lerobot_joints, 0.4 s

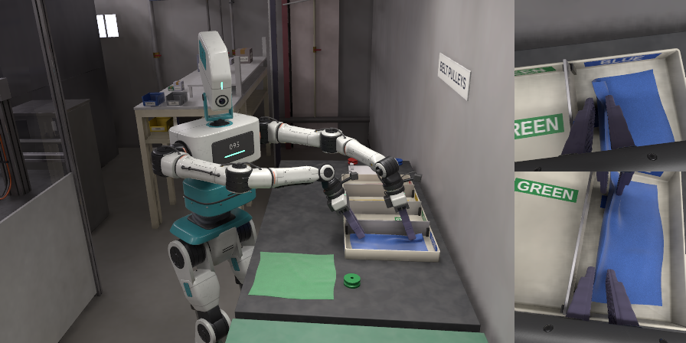R joints 87 -12 -95 55 -109 61 35, 588 183 29, 42 27 -87, 61 -79 5, 18. L joints 89 19 -94 37 -101 71 60, 724 289 29, 33 14 -93, 61 -79 9, 18. Torso joints 374. Base. Camera 1435 -1067 844, -69 63 -36, 69 72 -5
{"right_j1.pos": 87.2, "right_j2.pos": -12.3, "right_j3.pos": -95.4, "right_j4.pos": 55.4, "right_j5.pos": -108.9, "right_j6.pos": 60.6, "right_j7.pos": 35.0, "right_grip.pos": 14, "left_j1.pos": 88.7, "left_j2.pos": 19.2, "left_j3.pos": -94.3, "left_j4.pos": 37.0, "left_j5.pos": -101.5, "left_j6.pos": 70.9, "left_j7.pos": 59.5, "left_grip.pos": 14, "t1.pos": 373.9, "forward.pos": 0.0, "left.pos": 0.0, "turn_left.pos": 0.0}

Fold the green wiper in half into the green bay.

{"right_j1.pos": 87.8, "right_j2.pos": -12.4, "right_j3.pos": -94.5, "right_j4.pos": 55.2, "right_j5.pos": -107.9, "right_j6.pos": 61.3, "right_j7.pos": 34.5, "right_grip.pos": 14, "left_j1.pos": 89.5, "left_j2.pos": 20.0, "left_j3.pos": -94.1, "left_j4.pos": 38.2, "left_j5.pos": -101.4, "left_j6.pos": 71.7, "left_j7.pos": 59.7, "left_grip.pos": 14, "t1.pos": 374.0, "forward.pos": 0.0, "left.pos": 0.0, "turn_left.pos": 0.0}
